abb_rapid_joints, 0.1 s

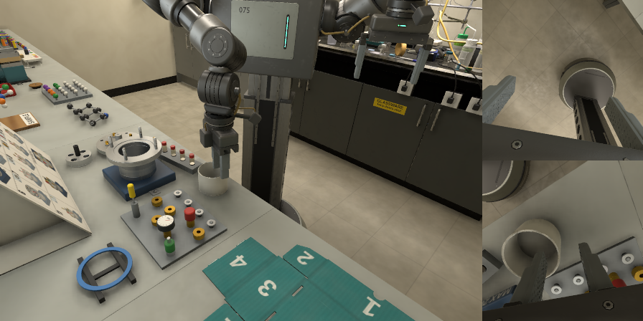R joints 106 -8 -126 73 -56 26 -137, 568 -1 91, 0 0 -100, 76 65 0, 40. L joints -26 139 40 121 -67 37 157, 424 346 323, 0 0 -100, 0 -100 0, 110. Torso joints 753. Base. Camera 1168 205 517, -82 -21 -53, -26 96 3
T_ROB_R: MoveAbsJ [105.8,-8.0,-126.2,73.4,-56.3,25.7,-136.8], vmax, fine, tool0;
T_ROB_R: g_MoveTo 40.0;
T_ROB_L: MoveAbsJ [-26.3,139.2,40.4,120.6,-67.1,37.3,156.9], vmax, fine, tool0;
T_ROB_L: g_MoveTo 110.0;
Set_torso [753.1];
Set_base [0.0,0.0,0.0];

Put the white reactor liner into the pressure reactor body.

T_ROB_R: MoveAbsJ [105.4,-3.2,-121.4,80.5,-60.0,20.5,-120.1], vmax, fine, tool0;
T_ROB_L: MoveAbsJ [-26.3,139.2,40.4,120.6,-67.1,37.3,157.0], vmax, fine, tool0;
Set_base [-0.1,0.0,0.0];
